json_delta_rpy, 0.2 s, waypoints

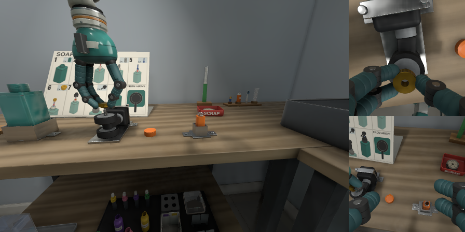R 408 101 298, 57 49 -65, 65 -76 0, 60, tips 0 -39 145, 12 38 146, -12 39 146. L 385 313 95, 2 1 -100, 30 -95 0, 16, tips 0 16 145, 12 -16 146, -12 -16 146. Base. Head 24 17. Camera 180 38 147, 88 39 -29, 40 -91 0

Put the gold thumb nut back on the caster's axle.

{"right": {"position": {"x": 0.0, "y": 0.1, "z": -0.1}, "thumb": {"thumb_x": 0.0, "thumb_y": -0.6, "thumb_z": 0.0}, "index": {"index_x": 0.0, "index_y": 0.7, "index_z": -0.4}, "middle": {"middle_x": 0.0, "middle_y": 0.5, "middle_z": 0.0}}, "left": {"position": {"x": 0.4, "y": 0.0, "z": -5.2}, "grip": 0.01, "thumb": {"thumb_x": 0.0, "thumb_y": -16.8, "thumb_z": -6.7}, "index": {"index_x": 0.0, "index_y": 12.0, "index_z": -4.1}, "middle": {"middle_x": 0.0, "middle_y": 15.9, "middle_z": -6.9}}, "base": {"forward": 0.1, "left": 0.0, "turn_left": 0.0}}
